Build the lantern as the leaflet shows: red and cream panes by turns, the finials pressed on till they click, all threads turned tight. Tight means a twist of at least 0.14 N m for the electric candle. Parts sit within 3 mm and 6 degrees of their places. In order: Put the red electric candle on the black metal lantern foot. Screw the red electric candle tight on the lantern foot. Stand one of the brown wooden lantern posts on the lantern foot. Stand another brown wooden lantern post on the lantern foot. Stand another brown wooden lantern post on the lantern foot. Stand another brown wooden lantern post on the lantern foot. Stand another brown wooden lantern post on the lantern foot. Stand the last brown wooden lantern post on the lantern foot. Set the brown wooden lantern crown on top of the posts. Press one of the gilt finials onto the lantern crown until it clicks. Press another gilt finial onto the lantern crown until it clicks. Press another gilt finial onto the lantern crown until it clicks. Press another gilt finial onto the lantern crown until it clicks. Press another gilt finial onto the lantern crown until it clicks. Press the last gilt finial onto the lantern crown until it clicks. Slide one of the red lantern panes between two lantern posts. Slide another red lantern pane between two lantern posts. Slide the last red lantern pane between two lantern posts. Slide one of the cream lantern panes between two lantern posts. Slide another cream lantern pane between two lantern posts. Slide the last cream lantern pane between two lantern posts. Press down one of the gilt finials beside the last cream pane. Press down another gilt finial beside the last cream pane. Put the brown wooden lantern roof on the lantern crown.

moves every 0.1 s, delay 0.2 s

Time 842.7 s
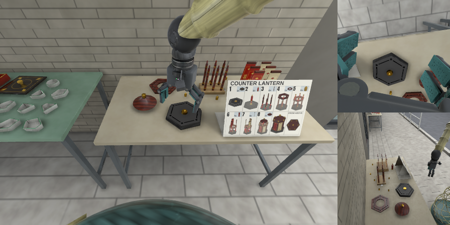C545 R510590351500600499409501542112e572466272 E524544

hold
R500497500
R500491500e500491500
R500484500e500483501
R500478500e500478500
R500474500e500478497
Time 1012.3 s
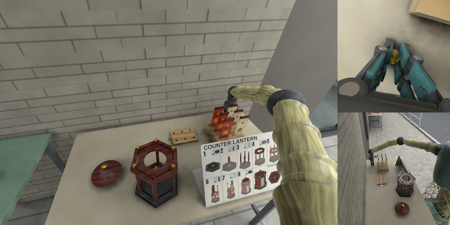C538 R615688471500600499401500483013e608581362 E485537

R500450499
R498447498e511470491
R491448495e512468490
R484451490e512465488
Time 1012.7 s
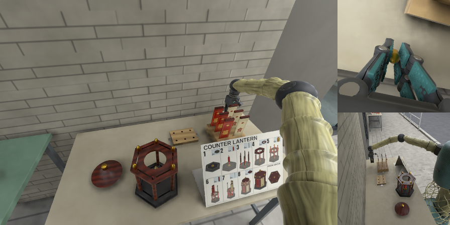C538 R614666471500600499401500484013e613568359 E485537

R479452486e512464486
R474451484
R473452482
R474454481
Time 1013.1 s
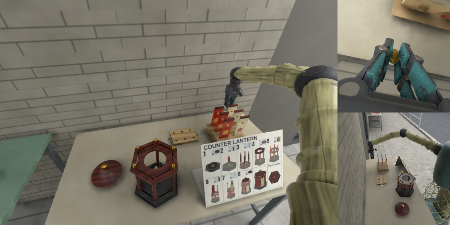C538 R606648466500600499401500484013e618551353 E485537

R474460480e508473485
R472467478e509478485
R466478474
R461487468
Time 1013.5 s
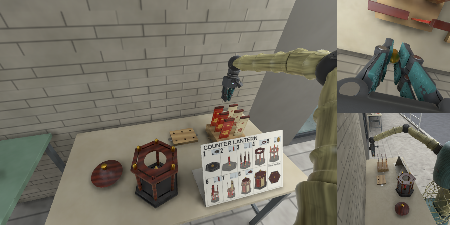C538 R592630456500600499401500484013e622539346 E485537

R459492464
R459493462500500501500e507484486
R460493460e508487487
R461494459e505487488
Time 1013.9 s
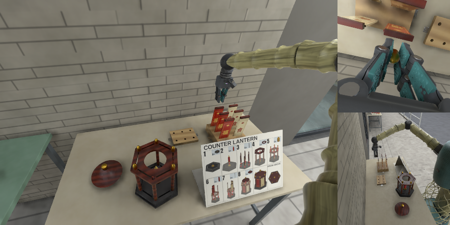C538 R575626440500600500401500484013e625529340 E485537

R462494459e503486489
R463493458e501486490
R464493457e500485491
R464494456e499486492
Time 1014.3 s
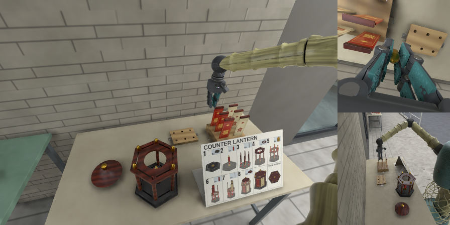C538 R559623422500600500401500484013e627523334 E485537

R465494455e498486492
R466494455e497486492
R466493455e494486494
R466494455499500500500e493486495
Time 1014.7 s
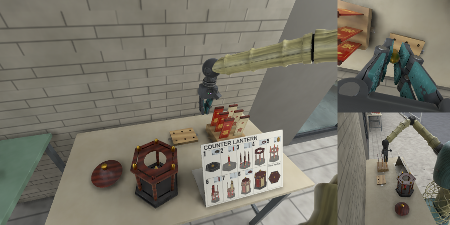C538 R545621406500600500401500484013e626516330 E485537

R467494455e492485495
R468494454e490485496
R467493453e488484496
R468494454e485484497
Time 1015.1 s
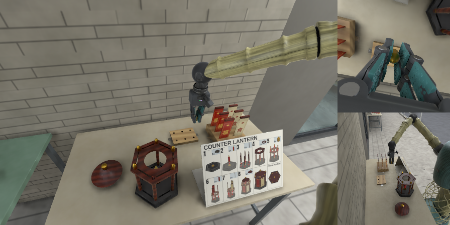C538 R531619386500600500401500484013e622509328 E485537

R467494454e483482498
R468494454e481482499
R468495454e478482499
R467494454e475481499
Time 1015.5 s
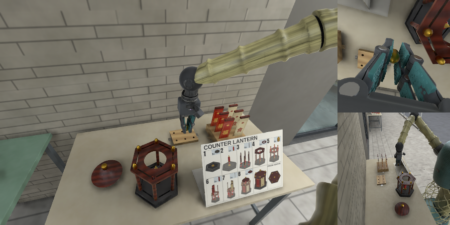C538 R517616366501600500401501484013e614500326 E485537

R467494454e472481499
R466494455e470481500
R466494455499501501500e467481499
R466496457e464481499
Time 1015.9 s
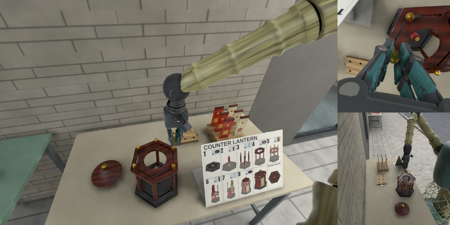C538 R501613344501600501401501484013e601491326 E485537

R468503460e461485502
R471512465e458489506
R477525473e456495511
R484534482e456501515
